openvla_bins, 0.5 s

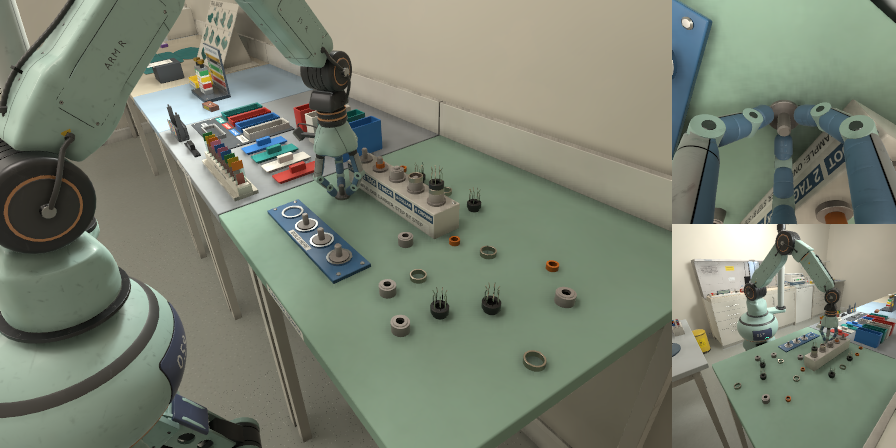R 11 -80 995, 12 83 55, 86 -36 36, 23, tips 0 -19 147, 17 10 146, -17 9 146. Base. Camera 497, -11 -83 -54

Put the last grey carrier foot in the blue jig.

128 128 128 128 128 128 23 128 132 128 125 127 128 132 126 128 128 128 128
